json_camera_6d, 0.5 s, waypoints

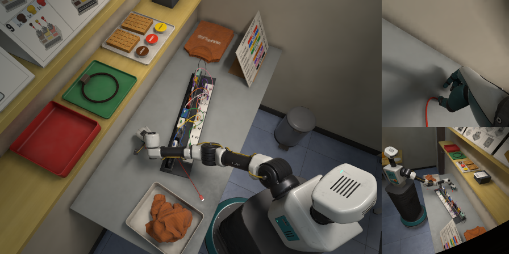R -275 77 1452, 3 36 93, -70 -66 28, 13, tips 15 27 124, 15 67 125, 6 43 74, -10 40 66, -22 39 60. Base. Camera 1352, 2 -45 -89
{"arm": {"position": [-0.275, 0.077, 1.452], "rotation": [-0.713, 0.661, -0.234, -0.701, -0.656, 0.279], "gripper": 0.013, "thumb": [0.015, 0.027, 0.124], "index": [0.015, 0.067, 0.125], "middle": [0.006, 0.043, 0.074], "ring": [-0.010, 0.040, 0.066], "little": [-0.022, 0.039, 0.060]}, "base": [0.000, 0.000, 0.000]}

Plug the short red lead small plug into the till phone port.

{"arm": {"position": [-0.271, 0.081, 1.452], "rotation": [-0.713, 0.662, -0.233, -0.701, -0.657, 0.278], "gripper": 0.013, "thumb": [0.014, 0.027, 0.125], "index": [0.015, 0.067, 0.125], "middle": [0.006, 0.044, 0.073], "ring": [-0.010, 0.040, 0.066], "little": [-0.021, 0.039, 0.059]}, "base": [0.000, 0.000, 0.000]}
